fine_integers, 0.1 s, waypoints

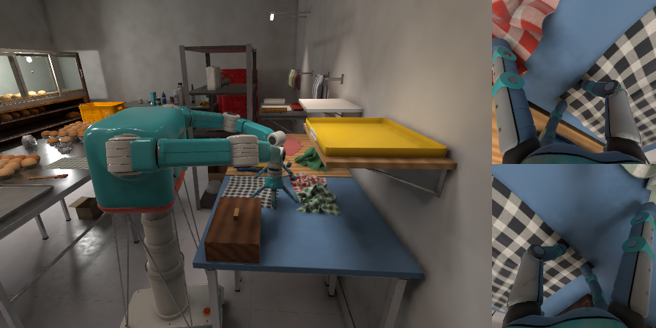R 500 -5 13, 0 0 -100, -26 -97 0, 34, tips 0 -24 123, 96 0 109, 0 23 123, -97 0 108. L 548 212 13, 0 0 -100, -21 -98 0, 35, tips 0 24 123, 96 0 109, 0 -24 123, -96 0 109. Base. Camera 327 -928 567, 6 92 -38, 100 -7 -2
50027,-524,1290,-31132,4071,54,3372,0,-2388,12301,9591,0,10889,0,2323,12277,-9660,0,10807,54769,21208,1305,-31231,3290,-44,3483,0,2408,12281,9624,0,10855,0,-2416,12301,-9590,0,10876,0,0,0

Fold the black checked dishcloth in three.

50310,-719,1065,-31144,4028,60,3652,0,-2446,12319,9535,0,10837,0,2463,12347,-9620,0,10757,54785,21225,1053,-31221,3293,180,3552,0,2432,12320,9602,0,10879,0,-2470,12350,-9540,0,10922,4,5,-10
